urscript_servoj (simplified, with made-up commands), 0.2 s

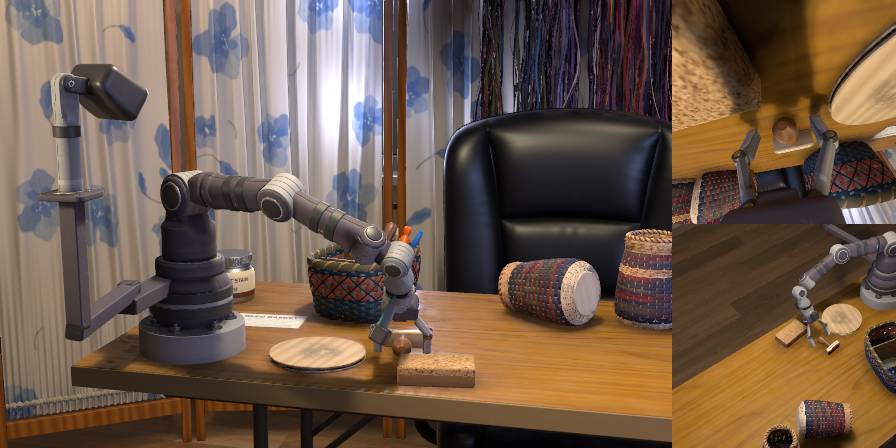R joints 23 81 26 47 -11 66 78, 339 29 771, -6 54 -84, -99 -11 0, 63. Camera 599 -1331 1216, -26 95 -18, 97 26 -1
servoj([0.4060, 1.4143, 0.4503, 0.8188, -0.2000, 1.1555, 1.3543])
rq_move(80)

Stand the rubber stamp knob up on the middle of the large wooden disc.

rq_move(190)
